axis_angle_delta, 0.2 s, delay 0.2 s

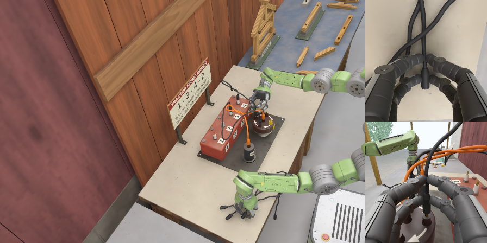R 600 -95 165, 0 100 -1, 100 0 2, 0, tips 19 -6 148, 18 9 149, -18 12 146, -18 -11 146. L 513 388 7, 0 0 -100, -97 23 -1, 1, tips 19 6 147, 18 -11 147, -18 -14 146, -18 12 146. Base. Camera 271 1082 1423, 38 -57 -73, -90 -39 -16

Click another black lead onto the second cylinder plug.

right position: 0.0 0.1 -1.7; thumb: 0.0 3.3 -2.2; index: 0.0 -4.5 -3.4; middle: 0.0 -3.8 -2.6; ring: 0.0 3.9 -2.6
left position: 0.0 0.0 -0.3; rotation: 0.58 0.75 0.32 0.2; gripper: 0.0; thumb: 0.0 -1.4 -0.6; index: 0.0 2.1 -1.0; middle: 0.0 1.6 -0.7; ring: 0.0 -1.7 -0.7
base: 0.0 0.0 0.0
